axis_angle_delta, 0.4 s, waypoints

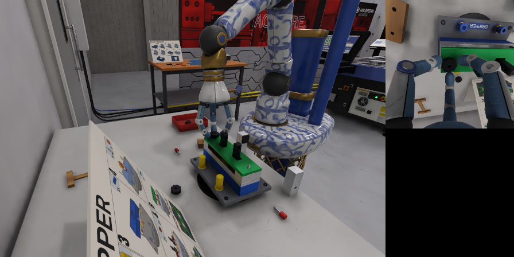R 490 49 122, 5 15 -99, 67 73 15, 31, tips 0 -24 146, 20 12 146, -21 12 146. Base. Camera 899 411 394, -60 -67 -44, -75 66 2

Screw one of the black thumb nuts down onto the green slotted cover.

position: 0.0 0.0 0.0; rotation: -0.05 -0.15 0.99 48.7; gripper: 3.1; thumb: 0.0 0.1 0.0; index: 0.0 0.0 0.0; middle: 0.0 0.0 0.0
base: 0.0 0.0 0.0
